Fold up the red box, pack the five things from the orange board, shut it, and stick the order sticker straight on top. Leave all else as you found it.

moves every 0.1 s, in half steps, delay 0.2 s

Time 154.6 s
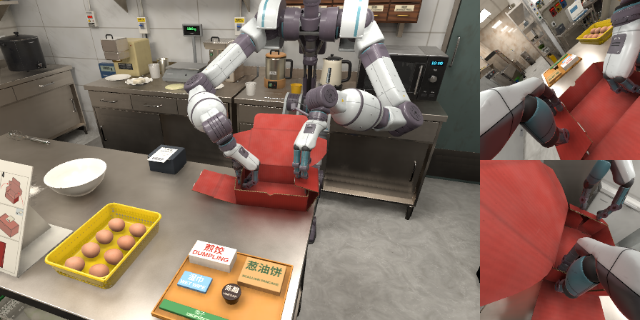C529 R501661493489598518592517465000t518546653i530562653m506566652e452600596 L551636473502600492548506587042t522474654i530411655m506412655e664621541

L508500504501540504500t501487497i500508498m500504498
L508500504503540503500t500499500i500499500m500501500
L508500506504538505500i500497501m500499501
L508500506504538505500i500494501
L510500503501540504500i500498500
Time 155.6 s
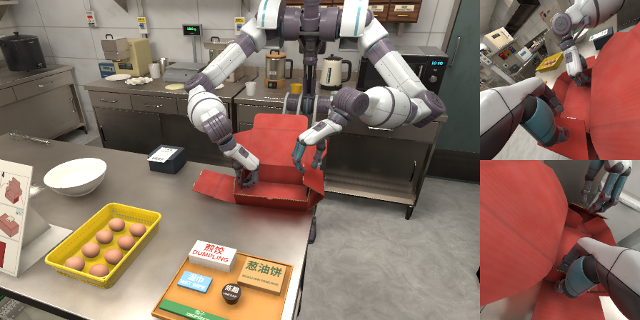C529 R501661493489598518592517465000t518546653i530562653m506566652e452600596 L555634477493600496593508535037t522470653i530413654m506414655e682609538

L503512503503538501500
L503512501502540499500
L503512501500540500500
L503512503500540500500
L503512503502536499500
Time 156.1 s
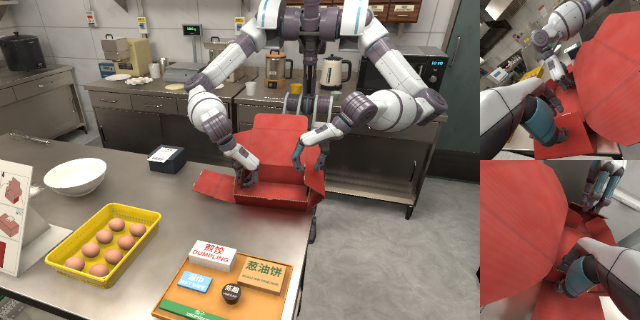C529 R501661493488598518592517465000t518546653i530562653m506566652e452600596 L557636478491600499600509501037t522471653i530414654m506413655e681606536

L500508500502524499500
hold
hold
hold
R499526504t506525491i499490495 L503486497t500502500i500498500m500498500
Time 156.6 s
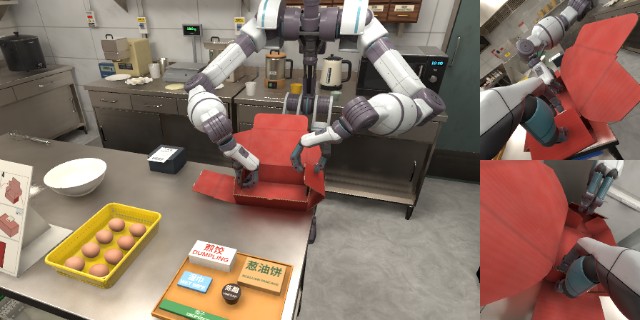C529 R501661493489598518592517465000t518546653i530562653m506566652e452600596 L557638479491600501597509480037t522471653i530414654m506413655e677605533

R499530504t506530488i499487494m500493498 L507468496t500505500i500495500m500495500
Rt507531488i499486494 L508458493502498499500t500509500i500491500m500492500
R499530504i499486494 L506462487504496499500t500511500i500490500m500490500
R499530504 L504474473508490499500t500511500i500489500m500489500e500484487
L501488460513484500500t500511500i500489500m500488500e494488487
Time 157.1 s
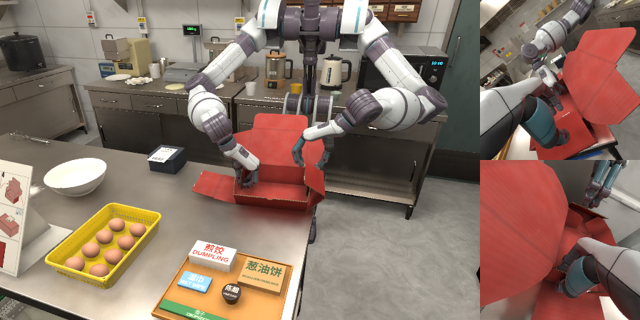C529 R501661493489598518592517465000t518546653i531561653m506566652e452600596 L559631479491600502598509481049t521477653i530407654m506407655e678603532

L499500454513480502500t500511500i500489500m500489500
L497504454513478502500t500512500i500489500m500489500
L497506454513478502500t500512500i500489500m500489500
L497506454513480502500t500512500i500489500m500489500
L497508454513480502500t500511500i500490500m500490500
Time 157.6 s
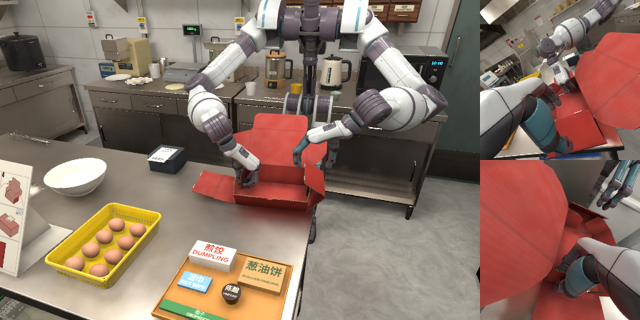C529 R501661493489598518592517465000t518546653i530561653m505566652e452600595 L559628471490599510599511495080t521492653i530392654m506392655e676601529

L498508456513480502500
L498506456513480502500t500503500
L497506454513480502500
L497506454513480502500
L498508456513480502500
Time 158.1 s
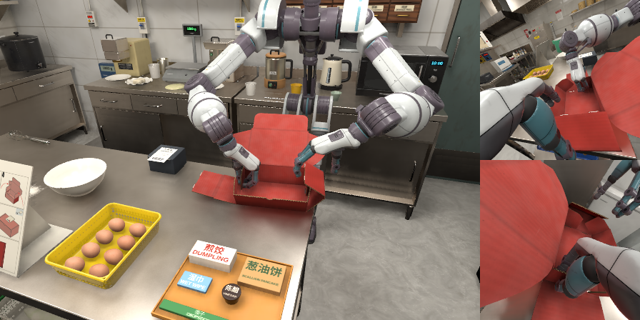C529 R501661493489598518592517465000t518546653i530561653m505566652e452600595 L559629460485596521598512516108t521507653i530378654m506378655e671601527

L498510456513480502500
L498512456511480501500
L498522456511480501500
L499532458511482501500
L498546469509486501500
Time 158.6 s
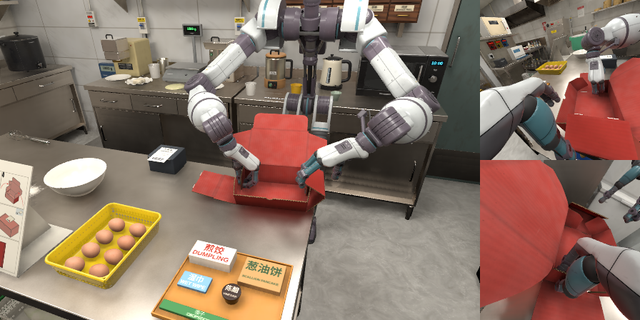C529 R501661493489598518592517465000t518546653i530561653m505566652e452600595 L558630450479593529593511534108t521507653i530378654m506378655e666601525

L499550479504490501500
L499554492e496512508
L499552496e497510505
L499552496
L498552501500498500500
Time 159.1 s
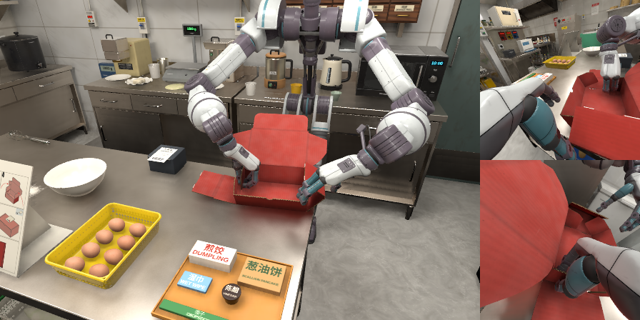C529 R501661493489598518592517465000t518546653i530561653m505566652e452600596 L558641445475591533590509543108t521507653i530378654m506378655e663603526

L499536517504490505500
L500522536507482508500
L503514547510478509500
L500510551510476509500
L500508549511478507500
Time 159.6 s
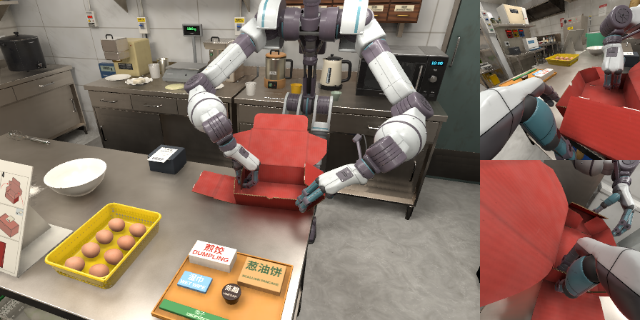C529 R501661493489598518592517465000t518546653i530561653m505566652e452600596 L558650450469589533585511551108t521507653i530377654m506378655e666608531

L497506547511480502500
L493500534516478497500
L489498523518474492500
L486494513516472490500i501502501
L484494514513470489500
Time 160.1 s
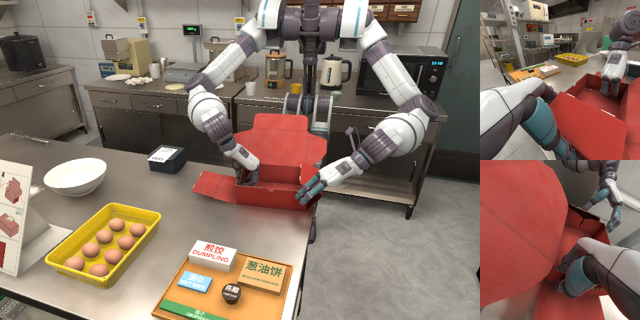C529 R501661493489598518592517465000t518546653i530561653m505566652e452600596 L557650461460585535572506569109t521507653i529377654m506378655e678614540

L483496512511468490500t501500500i501503501
L482498510509470490500e504496499
L487500504504480494500
Lt502500500
Lt502500499
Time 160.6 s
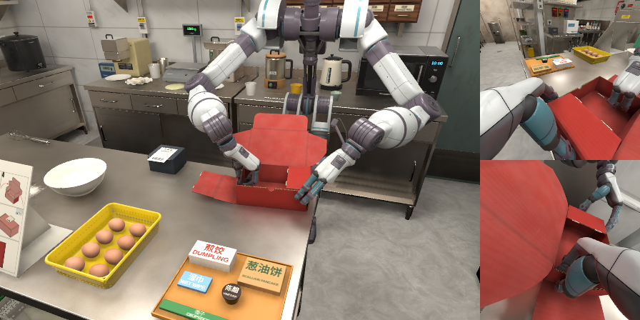C529 R501661493489598518592517465000t518546653i530561653m505566652e452600596 L554648464458585533552493585108t520506653i530377655m506378655e680613541

Lt503500499i501503500
L497502497501500497500t502499499i500501500m500501499
L496498493509500495500t501496501i500502501
L494494489517500494500t500489502i499506501m500502500
L494492487522500490500t501484503i500510502m500504501
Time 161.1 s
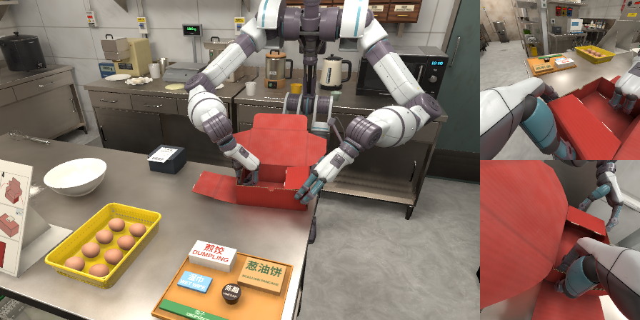C529 R501661493489598518592517465000t518546653i530561653m505566652e452600596 L554648464458585532550492586108t521506652i530377654m506379654e680613541

L492496488521498489500t501482503i500512502m500505501
L488494489520496489500t503475501i500517502m500507500
L485496492515492489500
L481500500506486485500t505478499i499517501m500506500
L475504508495482485500t507482499i499515500m500505500
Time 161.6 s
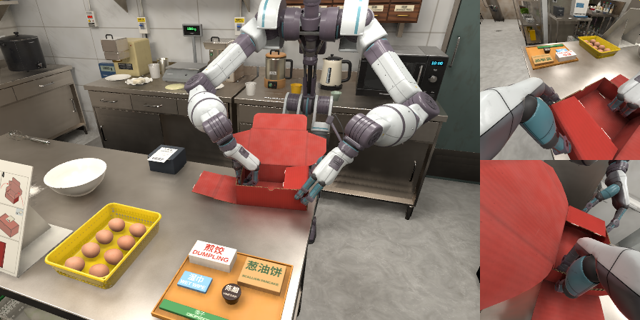C529 R501661493489598518592517465000t518546653i530561653m505566652e452600596 L553645463464581546547474584085t516490655i530385656m506386655e673609534

L473510513486482484500t509485500i499513500
L472512516480482484500t513488500i499510499
L467514515477486480500t515492501i500506499m500501499
L467516515473490477500t517496502i500503500
L465522516471492476500t518496502i500503500m500501500
